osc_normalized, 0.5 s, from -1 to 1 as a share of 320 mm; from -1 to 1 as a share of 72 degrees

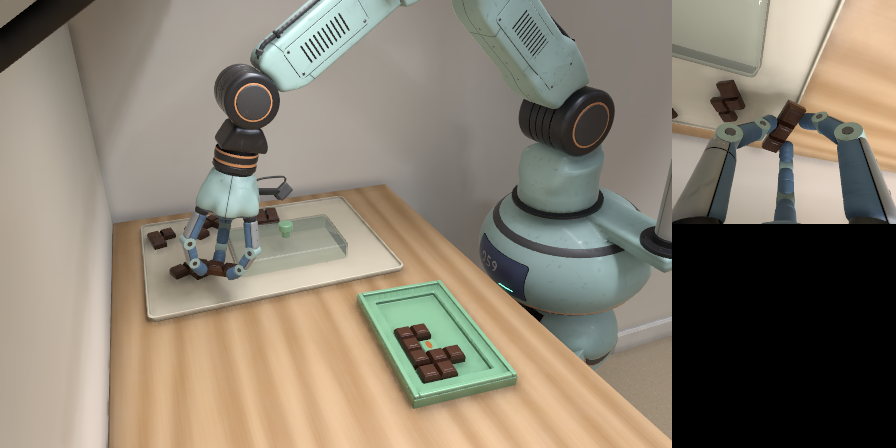R 606 32 70, 24 2 -97, 24 97 8, 31, tips 0 -17 148, 22 15 147, -21 16 147. Base. Camera 670 684 484, -32 -82 -48, -94 35 2

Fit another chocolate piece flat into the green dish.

[-0.224, 0.100, 0.060, 0.236, -0.081, -0.626, 0.77, 0.000, 0.000, 0.000, 0.000, 0.000, 0.000, 0.000, 0.000, 0.000, 0.000, 0.000, 0.000]
